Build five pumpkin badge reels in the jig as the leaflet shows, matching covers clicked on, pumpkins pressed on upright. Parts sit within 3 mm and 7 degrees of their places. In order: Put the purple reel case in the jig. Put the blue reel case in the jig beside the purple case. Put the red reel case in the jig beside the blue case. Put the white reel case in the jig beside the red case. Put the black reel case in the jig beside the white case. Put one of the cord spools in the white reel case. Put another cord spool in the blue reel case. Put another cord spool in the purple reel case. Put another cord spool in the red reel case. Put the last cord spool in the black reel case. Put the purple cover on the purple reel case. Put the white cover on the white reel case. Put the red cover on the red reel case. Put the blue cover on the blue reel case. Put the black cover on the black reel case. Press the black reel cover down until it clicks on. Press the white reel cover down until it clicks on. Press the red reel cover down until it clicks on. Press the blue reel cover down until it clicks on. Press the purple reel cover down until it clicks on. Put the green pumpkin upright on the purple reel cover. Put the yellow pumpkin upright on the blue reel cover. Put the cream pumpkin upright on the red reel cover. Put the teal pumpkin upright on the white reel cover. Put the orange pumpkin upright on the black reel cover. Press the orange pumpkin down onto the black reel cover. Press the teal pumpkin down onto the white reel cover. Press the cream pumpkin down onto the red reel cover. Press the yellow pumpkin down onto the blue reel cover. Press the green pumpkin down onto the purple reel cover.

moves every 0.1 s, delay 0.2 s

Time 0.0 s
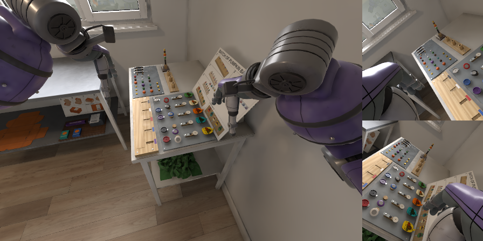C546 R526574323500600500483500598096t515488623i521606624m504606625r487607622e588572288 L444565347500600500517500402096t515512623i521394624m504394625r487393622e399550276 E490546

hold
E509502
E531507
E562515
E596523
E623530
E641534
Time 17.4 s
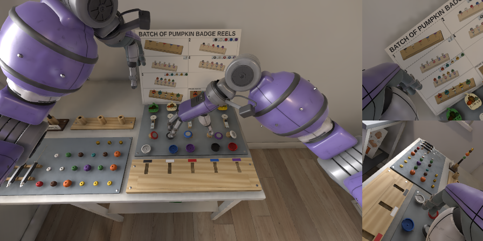C550 R504597317502600499400502500096t515488623i523606624m506606625r490540566e583573279 L466564347500600499500499400096t515512623i521394624m504394625r487393622e416562290 E500550

hold
R501503500500500500500t500501500i500497501m500499500
R501507500500499500500t500506501i500490501m500493500
R501508500t500512501i500485501m500488500
R501508500500499500500t500514501i501488500m500488500
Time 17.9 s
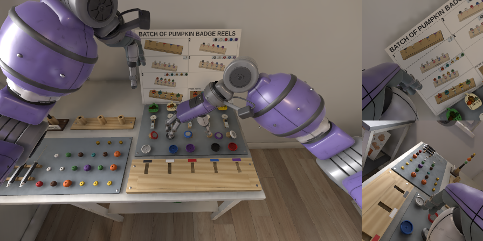C550 R503598317500600500400500497096t515488623i523604625m506606625r490540566e583574279 L466564347500600499500499400096t515512623i521394624m504394625r487393622e416562290 E500550

R501508500500499500500t500511500i501489500m500488500
R501508500500499500500t500510500i500489500m500488500
R501508500500499500500t500512500i500489500m500488500
R502509500500499500500t500513500i500490500m500488500
R502510500500498500500t500510500i500495500m500495500
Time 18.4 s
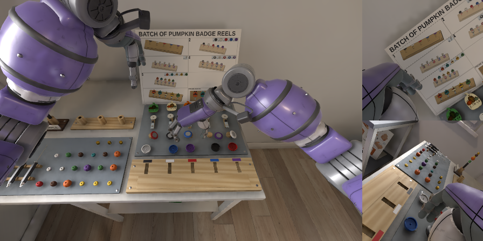C550 R504602317500600500400500495062t515507624i524583626m506586625r490540566e583575278 L466564347500600499500499400096t515512623i521394624m504394625r487393622e416562290 E500550

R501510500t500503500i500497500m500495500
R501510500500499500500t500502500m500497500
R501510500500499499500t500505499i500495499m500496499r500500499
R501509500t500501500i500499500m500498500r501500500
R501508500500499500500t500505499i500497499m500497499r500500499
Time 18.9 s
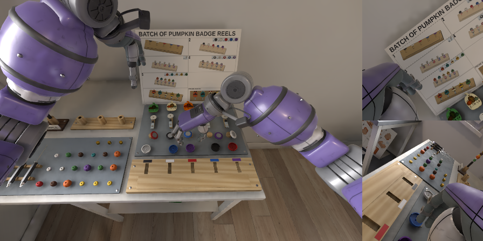C550 R505608317500600500400500493043t515518624i524575626m506576625r490540566e583577276 L466564347500600499500499400096t515512623i521394624m504394625r487393622e416562290 E500550

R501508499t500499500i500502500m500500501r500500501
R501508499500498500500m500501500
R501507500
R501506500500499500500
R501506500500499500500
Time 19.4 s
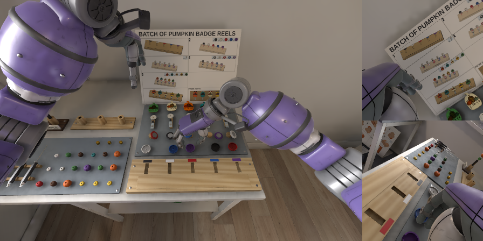C550 R505612317500600500401500490039t515520624i524574625m506574625r490540566e583578275 L466564347500600499500499400096t515512623i521394624m504394625r487393622e416562290 E500550

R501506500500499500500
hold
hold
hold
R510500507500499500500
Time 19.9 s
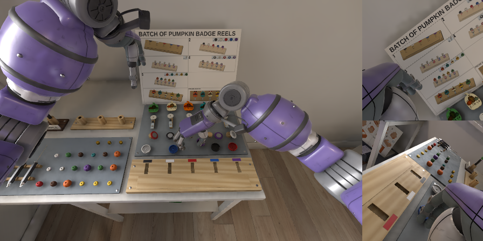C550 R505614317500600500401500489040t515519624i524574625m506575625r490540567e583579274 L466564347500600499500499400096t515512623i521394624m504394625r487393622e416562290 E500550

R520499513
R524499516500499500500
R521499513
R513500508500499500500
hold
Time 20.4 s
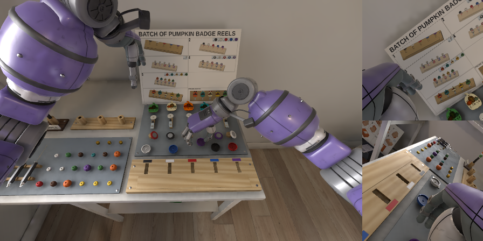C550 R513614321500600500401500487040t515519624i524574625m506575625r490540567e585577274 L466564347500600499500499400096t515512623i521394624m504394625r487393622e416562290 E500550

hold
hold
R500505500
R500510500501501500500
R500511500
R500508500
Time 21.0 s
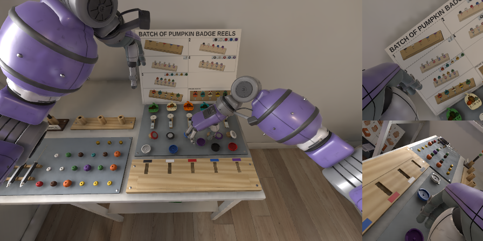C550 R515616323500600500401500487040t515519624i524574625m506575625r490540567e585577274 L466564347500600499500499400096t515512623i521394624m504394625r487393622e416562290 E500550

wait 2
R500500500
hold
Rt500502500i500498500m500498500
Rt500504500i500496500m500496500
Ri500496500m500496500
Rt500503500i500496500m500496500
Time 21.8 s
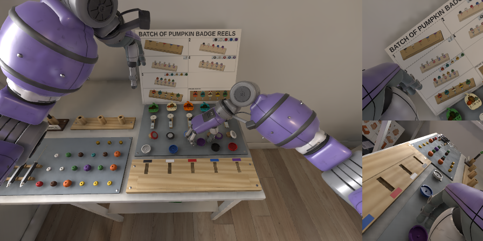C550 R515618323500600501401500488040t515520624i524574625m506575625r490540567e585578273 L466564347500600499500499400096t515512623i521394624m504394625r487393622e416562290 E500550

Rt500503500i500496500m500496500
Ri500496500m500496500
Rt500503500i500496500m500496500
Rt500500501i500498500m500496500
Rt500499500i500501500m500496500
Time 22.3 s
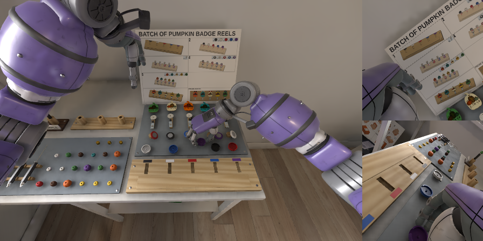C550 R515618323500600501401500488028t515524624i524568625m506568625r490540567e585578273 L466564347500600499500499400096t515512623i521394624m504394625r487393622e416562290 E500550

Rt500502500i500499500m501500500r500500499
R500500500t500506499i499498500r500500497
R500495500t500507499i499497500m500500499
R500490500m499498499r500500497
R501488499t501504499i500496499m499497499r500500497
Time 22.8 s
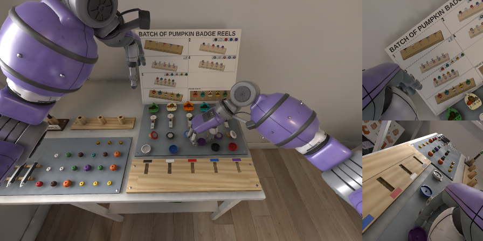C550 R515618323500600501401500488027t515524624i524567625m507566625r490540565e585578273 L466564347500600499500499400096t515512623i521394624m504394625r487393622e416562290 E500550

R504489497r500501498
R513493488499501500500r500501498
R523498479499503500500
R533500471500504500500
R537500467500504500500
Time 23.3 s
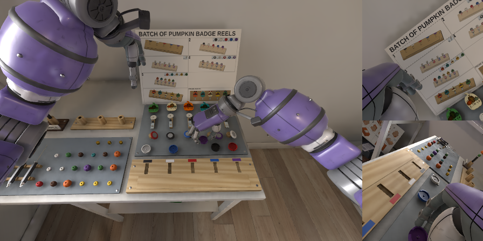C550 R518613321500600501401500488026t515525624i524566625m506566625r490541561e588576272 L466564347500600499500499400096t515512623i521394624m504394625r487393622e416562290 E500550

R538500467500504500500
R538500467499504500500
R532501471499503500500e531475465
R525501477499503500500
R515501487
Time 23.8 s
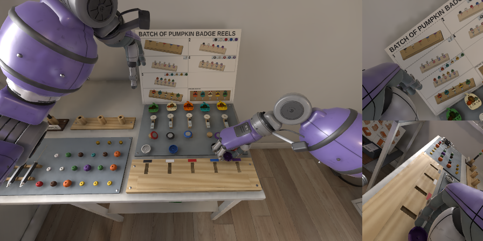C550 R536613304500600501400500496026t515525624i524566625m506566625r490541561e607570252 L466564347500600499500499400096t515512623i521394624m504394625r487393622e416562290 E500550

hold
hold
hold
R499504500499501499500
R499507500498501498500
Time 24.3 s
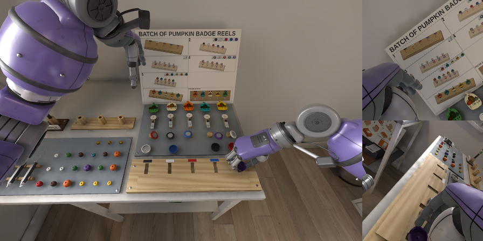C550 R543613298500600500400500498026t515525624i524566625m506566625r490541561e614563245 L466564347500600499500499400096t515512623i521394624m504394625r487393622e416562290 E500550

R499507501498501498500
R499505501
R500503500
hold
hold
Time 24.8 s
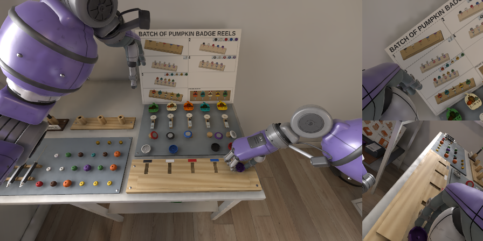C550 R543616298502600498400502500026t515525624i524566625m506566625r490541561e612565246 L466564347500600499500499400096t515512623i521394624m504394625r487393622e416562290 E500550

hold
Rt500503500i500499500m500499500
R500500500499500500500t500499500i500499500m500499500
Ri500501500m500501500
R500500500500500500500t500498500i500502500m500502500
R500497500501500500500t500498500i500503500m500503500
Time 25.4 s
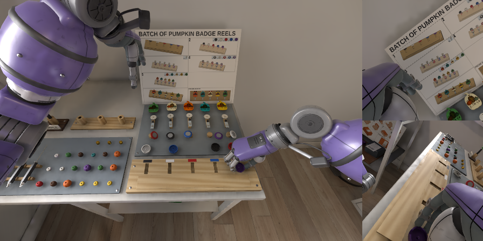C550 R543616298502600497400502500027t515524625i524566626m506566625r490541561e612565246 L466564347500600499500499400096t515512623i521394624m504394625r487393622e416562290 E500550

R499493500t500497500i500504500m500504500
R498491500t500496500i500507500m500507500r500499502
R496492502r500499504
R485495506500499500500t500499500r500499504
R472499509r500500503
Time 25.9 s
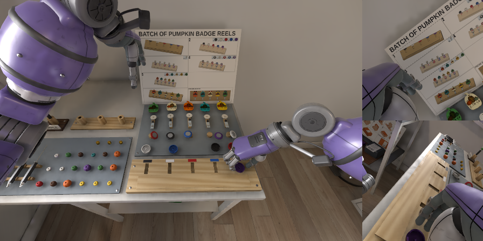C550 R543614298502600498400502500035t515520624i524571625m506571625r490541561e613564246 L466564347500600499500499400096t515512623i521394624m504394625r487393622e416562290 E500550

R461501512501498501500
R456501514r500500501
R454500515501498501500
R455500515
R455500515500498500500
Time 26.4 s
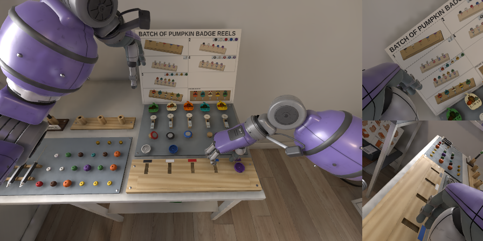C550 R527613303501600499400501497040t515519624i524575626m506574625r490540565e603573257 L466564347500600499500499400096t515512623i521394624m504394625r487393622e416562290 E500550

R454499515501498500500
R455499514501498501500
R457500514
R461503513501499501500
R469505510501498501500
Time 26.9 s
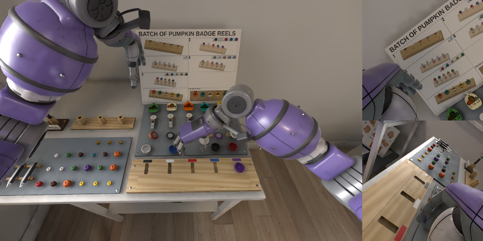C550 R503613311501600499400501494040t515519624i524575626m506574625r490540566e583580273 L466564347500600499500499400096t515512623i521394624m504394625r487393622e416562290 E500550

R483504505
R495502502
hold
hold
R500500500
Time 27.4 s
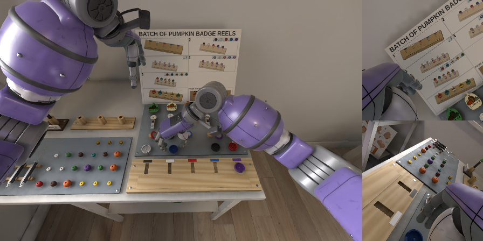C550 R490614316500600500400500492040t515519624i524575626m506574625r490540566e572582279 L466564347500600499500499400096t515512623i521394624m504394625r487393622e416562290 E500550

hold
R500502500
R500507500501500500500
R500509500
R500509500
R500506500
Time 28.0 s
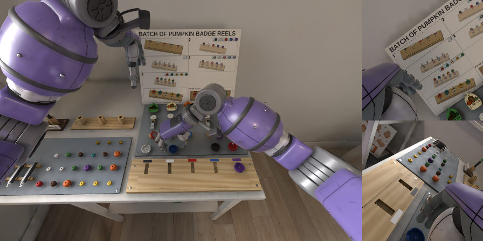C550 R490616316500600500400500492040t515519624i524575626m506574625r490540566e572582278 L466564347500600499500499400096t515512623i521394624m504394625r487393622e416562290 E500550

hold
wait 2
Rt500505500i500495500m501495500
hold
Rt500505500i500494500m500495500
Rt500504500i500494500m500495500
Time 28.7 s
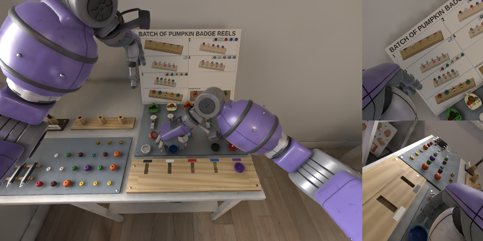C550 R490618316500600501400500492038t515520624i524574626m506573625r490540566e572583277 L466564347500600499500499400096t515512623i521394624m504394625r487393622e416562290 E500550

Rt500504500i500494500m500495500
Rt500501500i500494500m500495500
Rt500503499i499498499m500500499
Rt500506498m500500499r500500498
R500497500r500500497
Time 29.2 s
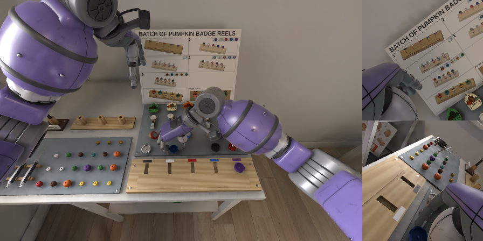C550 R490618316500600501400500492026t515524625i524566626m507566626r490540566e572583277 L466564347500600499500499400096t515512623i521394624m504394625r487393622e416562290 E500550

R500492500t501506499i500497500m500497500
R501488500i500495500r500501498
R502488499
R510491495500501500500
R522496488500502500500i499497499r500500498
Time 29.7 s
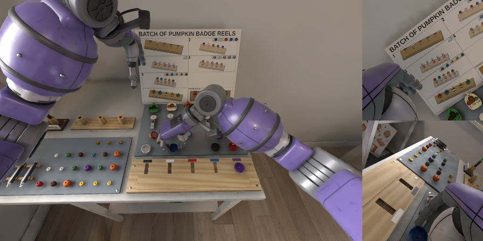C550 R490615316500600501400500492026t515526624i524567626m507567626r490540563e572582278 L466564347500600499500499400096t515512623i521394624m504394625r487393622e416562290 E500550

R534499482500502500500
R543500478500502500500
R547501476500502500500
R547501475500502500500e545485467
R543500477499502500500
